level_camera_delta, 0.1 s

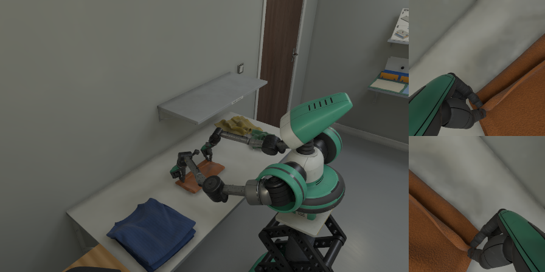R 7 1134 1528, 19 98 -11, -82 22 52, 0, tips 15 35 125, 17 51 125, 6 45 63, -10 43 56, -22 42 51. L -154 1132 1323, 16 98 -15, 71 -22 -68, 0, tips 17 -41 125, 18 -56 126, 6 -45 62, -10 -43 56, -22 -42 51. Base. Camera 1170, -1 53 85, 100 2 0

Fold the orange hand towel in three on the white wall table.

R499499500500500501500t501500498i500506499m500499507r500499504l501499502 L499499501500500501500t499504498i499497498m500502507r500502507l501502505 B500500500
